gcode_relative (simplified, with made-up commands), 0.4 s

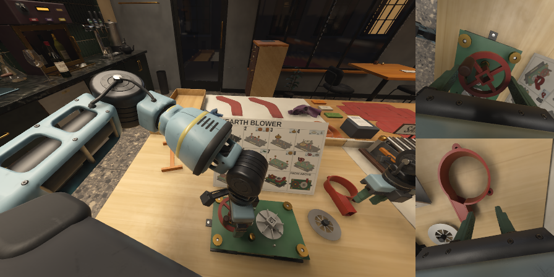R 610 -421 64, 1 0 -100, 26 -97 1, 44. L 373 17 115, 1 0 -100, 94 35 1, 99. Base. Camera 184 30 559, 71 27 -65, 36 -93 0

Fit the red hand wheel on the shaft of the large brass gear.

T2 G91 G1 X0.9 Y0.9 Z-19.5 A-0.4 B-0.5 C-1.1 S89.3
